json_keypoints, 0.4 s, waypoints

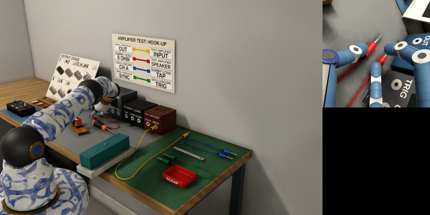R 494 627 40, -12 74 -67, 80 47 37, 29, tips 0 -22 146, 20 11 146, -20 11 147. Base. Camera -19 -836 631, 50 79 -35, 84 -54 -1
{"arm": {"points": [508.4, 538.5, 119.5, 474.3, 615.5, 30.5, 513.4, 638.4, 48.9], "thumb": [0.0, -22.2, 146.4], "index": [19.5, 11.2, 146.1], "middle": [-19.9, 11.0, 146.7]}, "base": [0.0, 0.0, 0.000]}

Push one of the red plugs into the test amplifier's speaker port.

{"arm": {"points": [506.0, 546.6, 114.6, 472.8, 623.9, 25.7, 511.8, 646.3, 43.9], "thumb": [0.0, -22.3, 146.4], "index": [19.8, 11.3, 146.1], "middle": [-20.1, 11.3, 146.8]}, "base": [-0.6, 0.8, 0.000]}
